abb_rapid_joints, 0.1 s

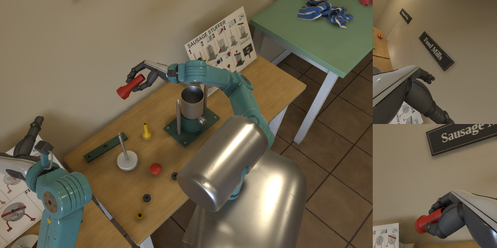R joints 49 59 -6 136 51 -81 101, 499 -262 1227, 57 64 -51, 79 -60 13, 20, tips 15 28 124, 24 62 126, 6 63 125. L joints 99 21 -25 107 36 -101 123, 540 132 1467, 64 -76 -11, -75 -65 14, 96, tips 15 12 123, 21 -106 124, 4 -106 125. Torso joints 305. Base. Camera 44 336 2048, 23 -52 -82, -92 -40 0
T_ROB_R: MoveAbsJ [48.8,59.1,-5.9,136.0,51.1,-80.5,101.4], vmax, fine, tool0;
T_ROB_R: g_MoveTo 20.1;
T_ROB_R: Set_thumb [15.3,27.9,123.9];
T_ROB_R: Set_index [24.2,62.5,125.5];
T_ROB_R: Set_middle [5.9,63.4,124.9];
T_ROB_L: MoveAbsJ [99.2,21.0,-24.6,106.5,36.2,-100.9,123.0], vmax, fine, tool0;
T_ROB_L: g_MoveTo 96.0;
T_ROB_L: Set_thumb [15.1,11.9,123.1];
T_ROB_L: Set_index [21.2,-105.6,124.3];
T_ROB_L: Set_middle [4.1,-106.2,125.3];
Set_torso [304.8];
Set_base [0.0,0.0,0.0];

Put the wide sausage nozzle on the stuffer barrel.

T_ROB_R: MoveAbsJ [36.3,57.9,-0.2,133.2,51.8,-64.5,91.0], vmax, fine, tool0;
T_ROB_R: g_MoveTo 5.2;
T_ROB_R: Set_thumb [17.3,41.9,120.9];
T_ROB_R: Set_index [22.2,54.5,123.5];
T_ROB_R: Set_middle [6.0,58.4,124.0];
Set_base [0.0,0.1,0.0];
